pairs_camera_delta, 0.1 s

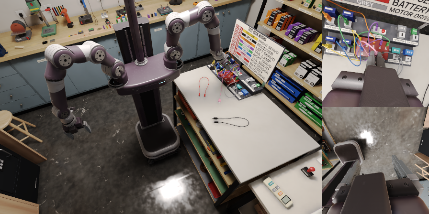R -478 160 1022, 8 62 78, -93 33 -17, 94. L 493 -293 1267, 61 33 73, 35 71 -61, 8. Base. Camera 978, -8 -63 -78

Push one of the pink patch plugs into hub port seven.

R: position x=+0 y=+0 z=+0 rotation rx=+0.0 ry=-0.1 rz=+0.1 | L: position x=+11 y=+10 z=+42 rotation rx=+0.1 ry=+0.3 rz=-0.5 grip=-8 | base forward=+0 left=+0 turn_left=+0.0
